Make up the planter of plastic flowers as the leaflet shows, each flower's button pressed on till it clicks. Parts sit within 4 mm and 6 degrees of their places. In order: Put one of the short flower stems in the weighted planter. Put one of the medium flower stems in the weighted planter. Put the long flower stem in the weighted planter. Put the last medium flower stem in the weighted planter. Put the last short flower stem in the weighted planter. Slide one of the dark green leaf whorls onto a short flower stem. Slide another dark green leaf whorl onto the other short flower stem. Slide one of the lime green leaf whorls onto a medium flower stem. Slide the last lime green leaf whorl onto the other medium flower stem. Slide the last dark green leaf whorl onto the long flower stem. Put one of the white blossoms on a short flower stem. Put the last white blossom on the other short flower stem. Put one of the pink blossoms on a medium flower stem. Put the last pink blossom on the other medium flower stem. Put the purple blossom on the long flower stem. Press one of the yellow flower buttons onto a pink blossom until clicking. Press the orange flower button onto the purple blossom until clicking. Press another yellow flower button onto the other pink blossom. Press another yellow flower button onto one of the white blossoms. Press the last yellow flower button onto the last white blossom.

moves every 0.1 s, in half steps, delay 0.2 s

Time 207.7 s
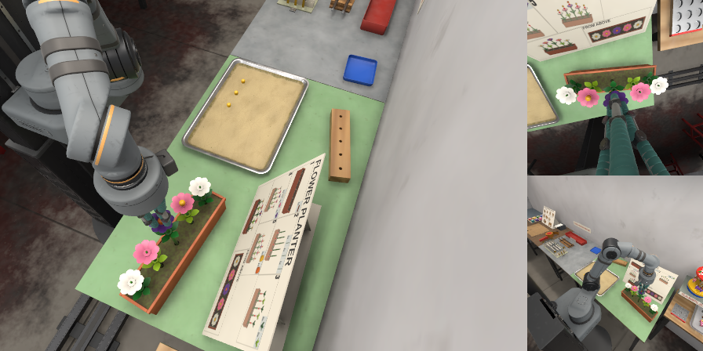C562 R447660310500600500515500401013e428564361

R500498500
hold
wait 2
R500504500
R500508500
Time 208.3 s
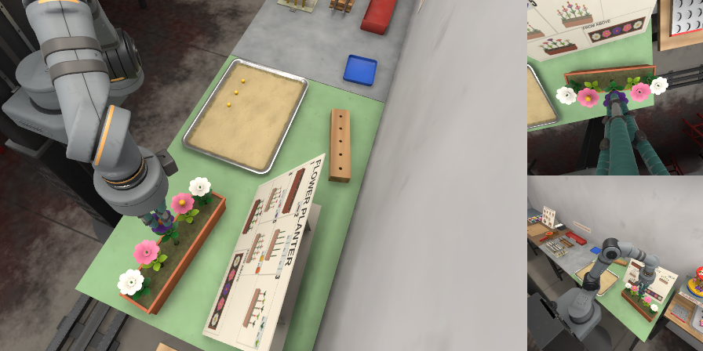C562 R447659310500600500515500401013e428564361

hold
R500502500
hold
hold
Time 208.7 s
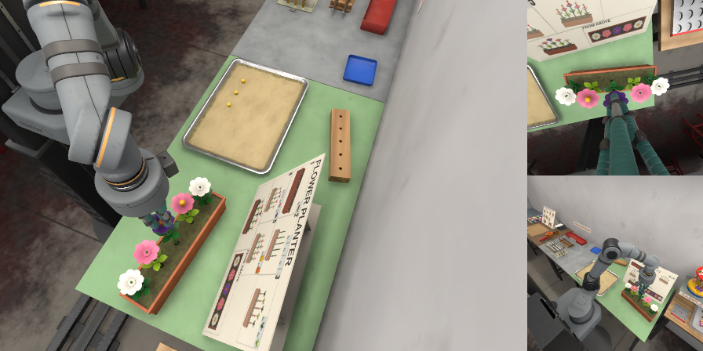C562 R447660310500600501515500401013e428565361

R500500500500500500510
R500500500500500500506
hold
hold
hold
